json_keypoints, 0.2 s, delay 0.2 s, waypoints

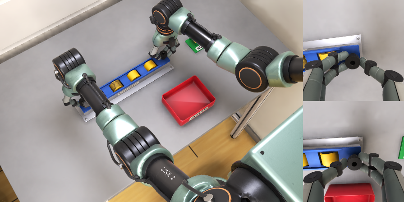R 601 -109 73, 0 -1 -100, -6 -100 1, 18, tips 0 -18 145, 12 17 146, -12 17 145. L 621 219 72, 0 0 -100, 23 97 0, 18, tips 0 18 145, 12 -17 146, -12 -17 146. Base. Camera 111 375 1127, 32 -29 -90, -62 -78 3
{"right": {"points": [601.5, -107.9, 192.5, 602.6, -89.6, 72.4, 600.4, -127.8, 72.7], "thumb": [0.0, -18.3, 144.8], "index": [11.5, 17.3, 146.2], "middle": [-11.5, 16.6, 145.5]}, "left": {"points": [620.8, 218.7, 192.1, 625.6, 237.0, 72.1, 616.9, 200.3, 72.1], "thumb": [0.0, 17.9, 144.8], "index": [11.5, -17.3, 145.7], "middle": [-11.5, -16.5, 145.6]}, "base": [0.0, 0.0, 0.000]}

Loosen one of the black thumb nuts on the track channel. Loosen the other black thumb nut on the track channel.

{"right": {"points": [599.4, -108.3, 193.5, 592.1, -100.3, 73.5, 607.3, -117.9, 73.6], "thumb": [0.0, 3.8, 134.9], "index": [11.5, 0.0, 139.1], "middle": [-11.5, 1.6, 140.5]}, "left": {"points": [621.4, 218.3, 192.4, 615.6, 228.1, 72.4, 627.3, 208.6, 72.4], "thumb": [0.0, -3.7, 134.4], "index": [11.5, -0.3, 139.7], "middle": [-11.5, -1.0, 139.1]}, "base": [0.1, -0.1, 0.000]}
